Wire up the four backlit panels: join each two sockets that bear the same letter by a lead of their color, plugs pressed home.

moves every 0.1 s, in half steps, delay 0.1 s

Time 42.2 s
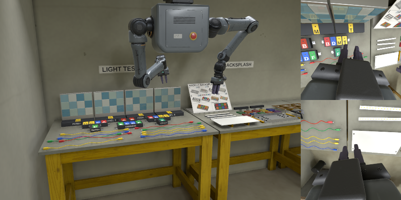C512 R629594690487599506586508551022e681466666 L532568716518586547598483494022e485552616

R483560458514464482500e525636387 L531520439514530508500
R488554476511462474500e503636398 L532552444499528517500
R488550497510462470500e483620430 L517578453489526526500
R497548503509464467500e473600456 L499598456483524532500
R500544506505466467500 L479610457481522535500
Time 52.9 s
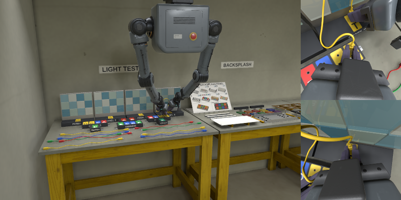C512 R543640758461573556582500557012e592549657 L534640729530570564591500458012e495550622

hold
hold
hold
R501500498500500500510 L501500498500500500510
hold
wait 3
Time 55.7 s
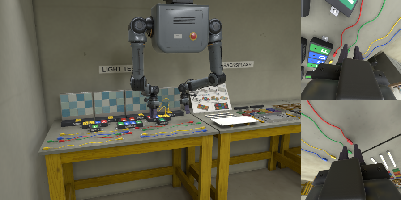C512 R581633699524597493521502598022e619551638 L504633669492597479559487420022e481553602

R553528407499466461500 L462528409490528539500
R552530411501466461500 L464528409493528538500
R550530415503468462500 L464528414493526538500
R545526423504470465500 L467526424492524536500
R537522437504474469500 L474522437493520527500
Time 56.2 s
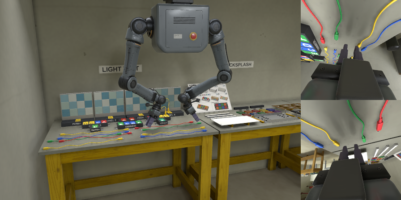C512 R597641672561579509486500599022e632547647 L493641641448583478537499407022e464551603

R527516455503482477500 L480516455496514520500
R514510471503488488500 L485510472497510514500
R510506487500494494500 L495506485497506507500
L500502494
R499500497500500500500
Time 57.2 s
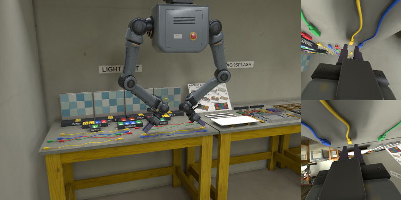C512 R603644663570568520473500596022e629547649 L489645631434573482527500404022e465551605

R496514498 L499514502
R498516499 L502516501
R500516500 L500516500
R500512500 L500512500
R498508499 L500508500
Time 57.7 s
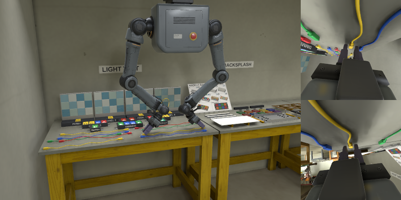C512 R602649663570568520473500596022e626548650 L489649632434573481528500404022e467551608

hold
hold
R500500500500500500478 L500500500500500500478
hold
hold
hold
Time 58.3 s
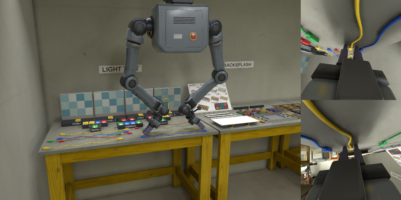C512 R602649663570568520473500596022e625548650 L489649632434573481528500404012e467551608

hold
hold
hold
hold
R497494503498504504500 L500494504500498496500
R489486506497508507500 L502486512501494492500
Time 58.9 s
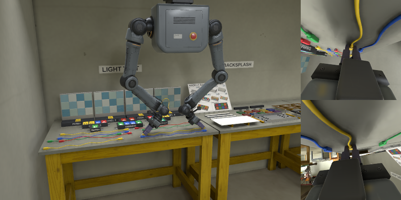C512 R602649663570568520473500596012e625548650 L489649632434573481528500404012e467551608

R479476515497514514500 L499476523505488487500
R467464521496522520500 L498464536508484482500
R454452533498528527500 L496454557511480474500
R442446541498534532500 L494446571515476469500
R436444550501536535500 L492444583517474470500
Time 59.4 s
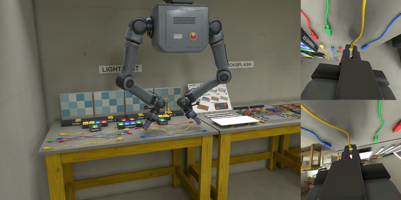C512 R594641668560580506490500599012e631548643 L489641640450584478540500408012e461550600

R432446554503536536500 L491444589521472470500
R432448561506538537500 L491448596523472471500
R429452562509538536500 L485452600524472473500
R429456562512538535500 L486456602526472474500
R427460563514538534500 L487458605528472475500
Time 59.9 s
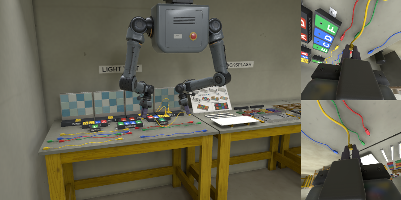C512 R573625684525597492529500596012e617552626 L485625668484598489565502424012e472552593

R427464561517536533500 L487464605528472475500
R427470563519536534500 L489470606529472477500
R427476561519538532500 L489476606531472478500
R428480559522538531500 L486480602531472478500
R431486558525536528500 L488486599531472478500
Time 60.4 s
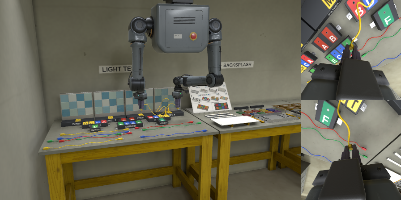C512 R555617700495600503558500581012e608553625 L482617694505599513582503443012e481553601

R434494555528536527500 L491494596532472481500e492500531
R436502550529538525500 L491502591533472483500
R441510545529538523500 L491508585535472484500
R446518543533536520500 L494516578537472485500
R452528539534536518500 L495526569537474489500
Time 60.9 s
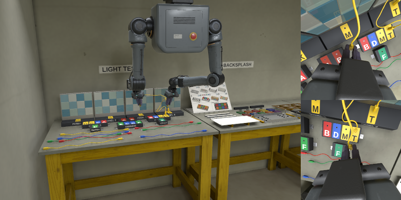C512 R535616716477590537585500552012e614552638 L479616723515586548595500470012e481553610

R458538535533536516500 L494536562535474493500
R463546532530532510500 L495546554531476493500
R470554526524522505500 L500554543521482496500
R479556519514512502500 L502556533513490499500
R490546513506506500500 L502548520
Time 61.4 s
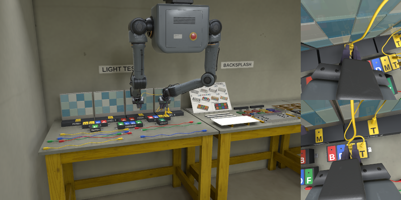C512 R524628725482574564596500527012e599553643 L477628738508569572600499490012e483552619

R496532505 L501532507
R500518500 L502516501
hold
R500500500
hold
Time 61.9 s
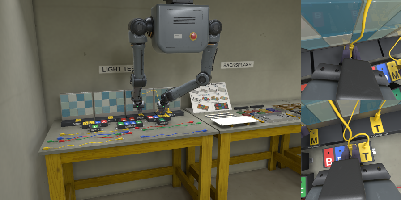C512 R523634726483573566597500525012e595552644 L478634740507568573600500491012e482551622

hold
hold
hold
R500504500504500502500 L498506499
R500508500506500502500 L499512502502498501500
R500512500 L499514502
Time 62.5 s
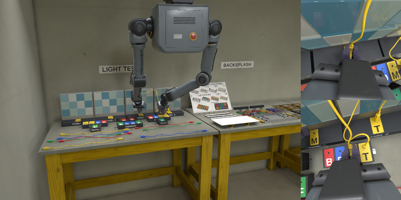C512 R523635726482572567597500525012e595552644 L477635740507568573600500491012e482551623

R500512500502500501500 L502514501
R500510500 L499512502
R501512498 L500510500
R500512500 L501510498497502501500
R501512498498500499500 L500514496
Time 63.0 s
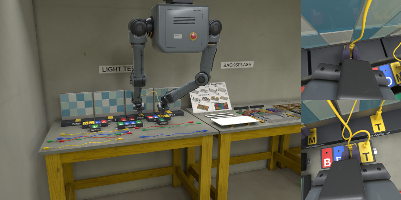C512 R523638726482571568597500525012e593552645 L478638741506568573600500491012e482550626

R504518495496500498500 L499520493
R505524493 L499524491496498500500
R506528492494500498500 L498530488493498501500
R506528490 L499530487493500501500
R508528490493498497500 L499530487
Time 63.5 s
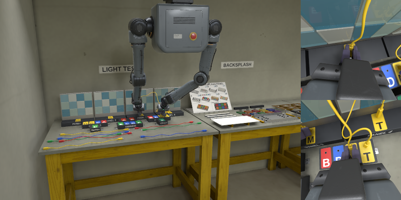C512 R523639726482571568597501525012e592551645 L478640740506568573600500491012e481550627

L499528487
R506520492493498497500 L499522491
R504514495494500498500 L499514493494498500500
R503506497496500498500 L499506497496498500500
R500498500 L498500499498500499500
